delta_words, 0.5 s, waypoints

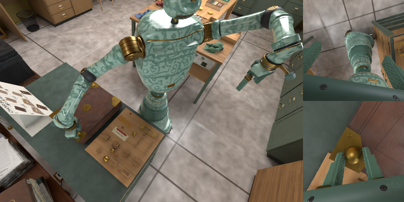R -379 909 325, 0 100 0, -16 0 99, 33. L 502 500 443, 0 100 -1, -91 0 -42, 110. Base. Camera 1008, 7 84 54, 100 -8 0

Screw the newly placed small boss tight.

R right 0 ccw 66 L right 0 tipaway 0 B500500500
